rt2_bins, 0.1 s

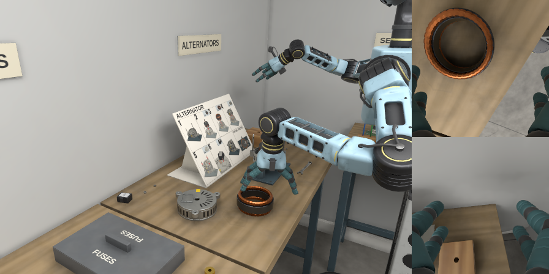R 631 -304 331, 78 -9 -61, -11 -99 0, 87, tips 19 -52 131, 19 52 131, -19 52 131, -19 -52 131. L 317 366 101, 6 -12 -99, -91 -42 0, 112, tips 19 77 124, 19 -77 124, -19 -77 124, -19 77 124. Base. Camera 38 1171 565, 50 -80 -34, -85 -53 0

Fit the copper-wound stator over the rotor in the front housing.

0 128 128 128 128 128 128 57 128 128 128 128 128 128 128 128 128 128 128 128 137 124 128 128 128 140 0 128 128 128 128 128 128 128 128 128 128 128 128 128 128 128
